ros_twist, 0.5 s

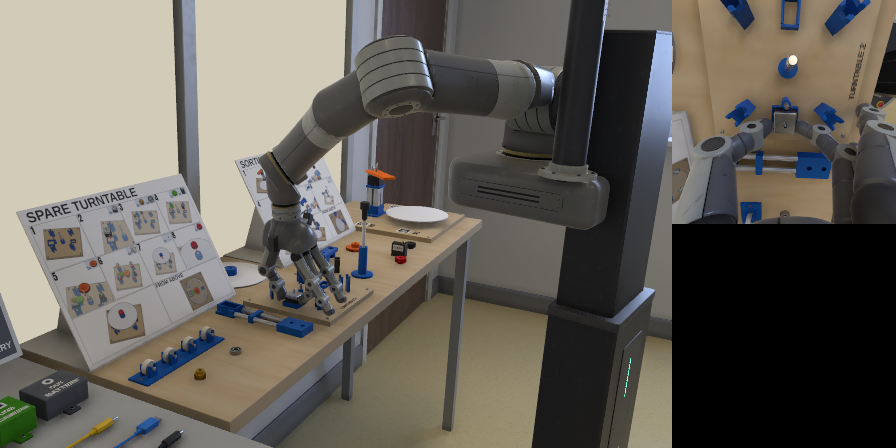R 465 241 842, 1 -12 -99, -98 -21 2, 30, tips 0 -27 175, 30 101 174, 0 26 178, -30 105 172. Base. Camera -430 1189 1356, 61 -75 -27, -77 -64 3

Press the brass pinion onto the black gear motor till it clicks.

twist: {linear: {x: 0.000, y: 0.000, z: 0.059}, angular: {x: 0.00, y: 0.00, z: 0.00}}
gripper: {position: 0.029}
thumb: {thumb_x: 0.000, thumb_y: -0.002, thumb_z: 0.000}
index: {index_x: 0.000, index_y: 0.010, index_z: -0.006}
middle: {middle_x: 0.000, middle_y: 0.000, middle_z: 0.000}
ring: {ring_x: 0.000, ring_y: 0.006, ring_z: -0.005}
cmd_vel: {linear: {x: 0.000, y: 0.000}, angular: {z: 0.000}}
